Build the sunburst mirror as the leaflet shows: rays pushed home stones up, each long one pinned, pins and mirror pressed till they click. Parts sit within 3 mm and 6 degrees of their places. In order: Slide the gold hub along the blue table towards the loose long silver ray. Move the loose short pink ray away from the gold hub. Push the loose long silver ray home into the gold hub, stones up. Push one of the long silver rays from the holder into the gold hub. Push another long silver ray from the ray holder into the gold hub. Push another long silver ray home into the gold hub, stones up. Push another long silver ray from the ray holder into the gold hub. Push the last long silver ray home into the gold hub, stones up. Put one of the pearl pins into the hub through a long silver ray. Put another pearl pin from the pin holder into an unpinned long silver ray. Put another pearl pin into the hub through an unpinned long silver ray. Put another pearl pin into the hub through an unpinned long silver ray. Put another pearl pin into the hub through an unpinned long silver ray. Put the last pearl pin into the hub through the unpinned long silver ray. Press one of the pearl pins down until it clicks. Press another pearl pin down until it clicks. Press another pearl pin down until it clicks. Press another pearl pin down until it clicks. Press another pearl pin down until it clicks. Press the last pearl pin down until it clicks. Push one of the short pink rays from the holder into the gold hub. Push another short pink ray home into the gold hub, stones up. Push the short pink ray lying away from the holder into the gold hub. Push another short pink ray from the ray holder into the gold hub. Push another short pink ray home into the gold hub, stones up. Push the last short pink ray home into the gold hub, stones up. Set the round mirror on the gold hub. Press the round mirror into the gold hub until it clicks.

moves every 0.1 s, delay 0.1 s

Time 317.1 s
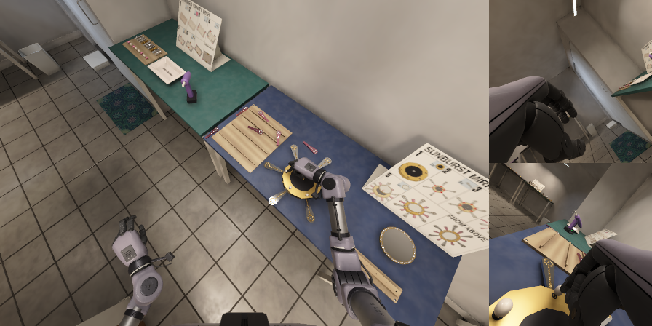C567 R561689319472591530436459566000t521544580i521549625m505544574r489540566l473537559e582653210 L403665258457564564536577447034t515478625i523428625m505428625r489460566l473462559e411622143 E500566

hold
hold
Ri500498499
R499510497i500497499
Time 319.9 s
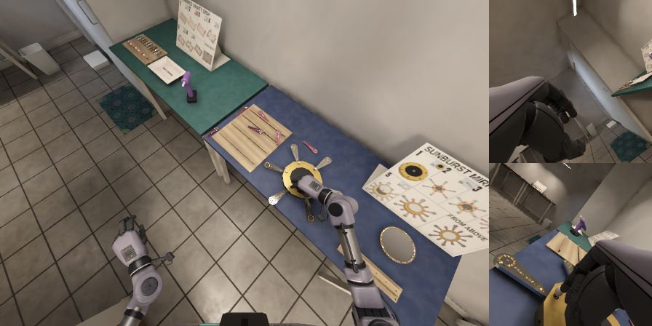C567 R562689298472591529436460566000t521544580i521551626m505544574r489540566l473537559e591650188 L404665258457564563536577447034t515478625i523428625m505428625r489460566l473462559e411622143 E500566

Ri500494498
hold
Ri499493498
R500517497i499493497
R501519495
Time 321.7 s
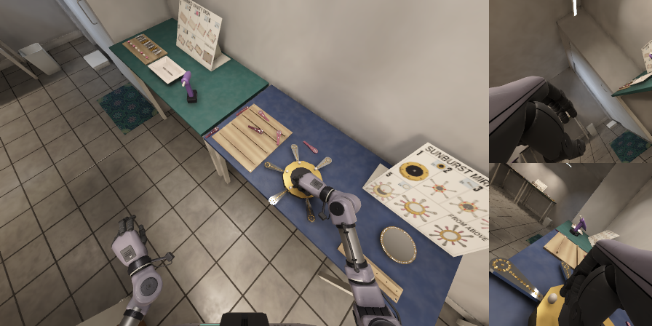C566 R560681303473592527435461565000t521543580i520543623m505544574r489540566l473537559e591646195 L402661260456564563537577448034t515478625i523428625m505428625r489460566l473462559e411619145 E500566

hold
R500500500
Ri500502501
R501501499
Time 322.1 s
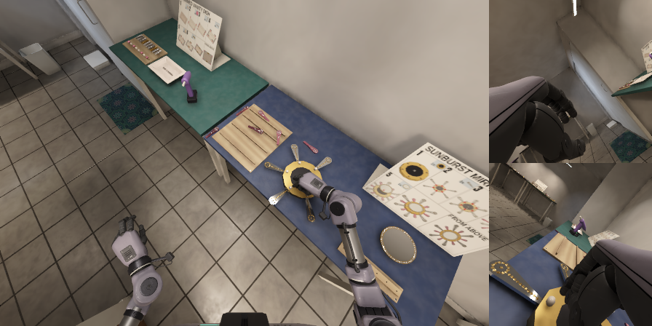C566 R559681303473592527435461565000t521544580i520545624m505544574r489540566l473537559e592646195 L402661260456564563537577447034t515478625i523428625m505428625r489460566l473462559e411619145 E500566

R508501496
R517502492
R530503486
R537504482
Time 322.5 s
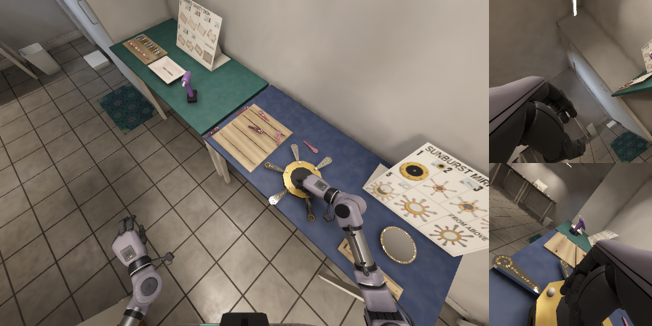C566 R564681301473592527435461565000t521544580i520546624m505544574r489540566l473537559e597643193 L402661260456564563537577447034t515478625i523428625m505428625r489460566l473462559e411619145 E500566

R535504484
R525505489
R512508494
R504511497
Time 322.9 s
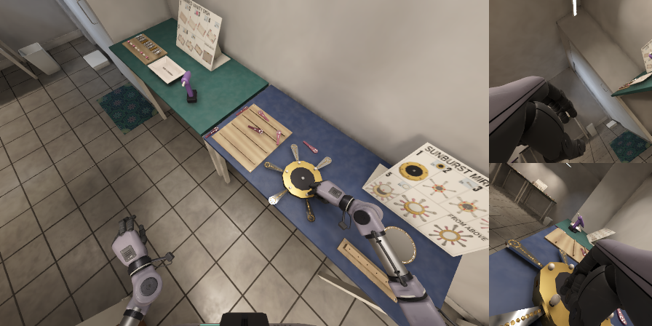C566 R578683295473592527435461565000t521544580i520546624m505544574r489540566l473537559e615629189 L402661260456564563537577447034t515478625i523428625m505428625r489460566l473462559e411619145 E500566

R500512498
R499511498
R500513496i500501500
R500514496
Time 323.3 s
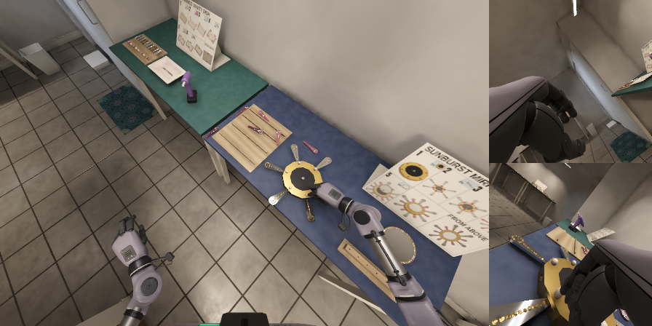C566 R578686294472592528435460565000t521544580i520547624m505544574r489540566l473537559e615630189 L402661260456564563537577447034t515478625i523428625m505428625r489460566l473462559e411619145 E500566

R500514496i500502501
Ri500501500
hold
hold
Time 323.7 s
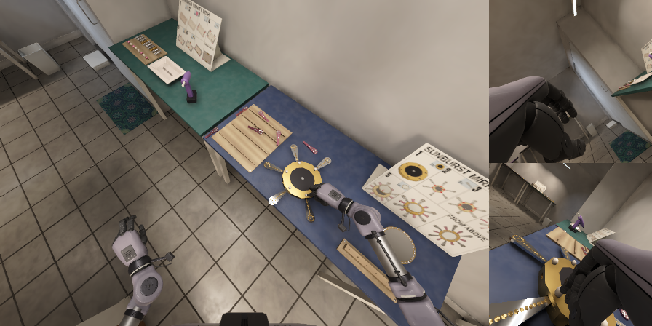C567 R580690289472592529436460566000t521544580i520548625m505544574r489540566l473537559e615633183 L404665258457564564536577447034t515478625i523428625m505428625r489460566l473462559e411622143 E500566

R499508498
R499502499
R498495501
R499488502
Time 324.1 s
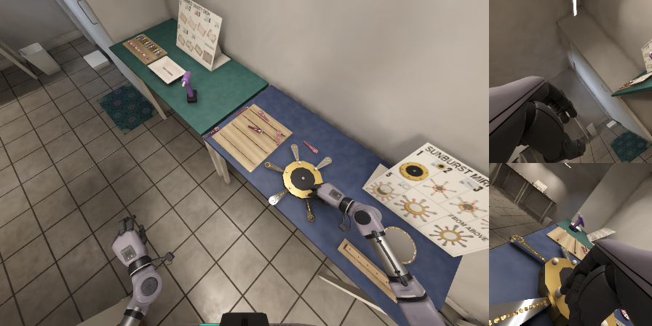C566 R578686294472592527435461565000t521544580i520546624m505544574r489540566l473537559e615629189 L402661260456564563537577447034t515478625i523428625m505428625r489460566l473462559e411619145 E500566

R500487502i500501500
R500490501
Ri500501500
Ri500501500
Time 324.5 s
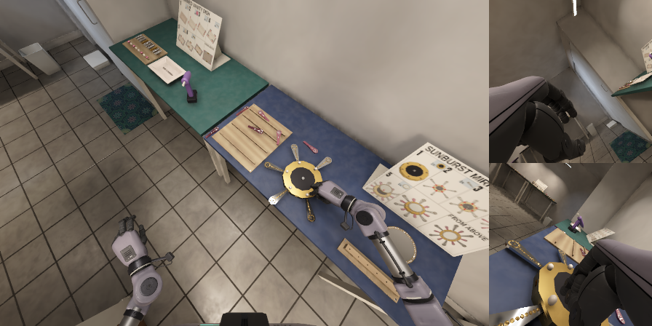C566 R578681295473592527435461565000t521544580i520545624m505544574r489540566l473537559e618627189 L402661260456564563537577447034t515478625i523428625m505428625r489460566l473462559e411619145 E500566

hold
Ri500501500
R501500500
R507500505
R516500511i500501500
R528500520
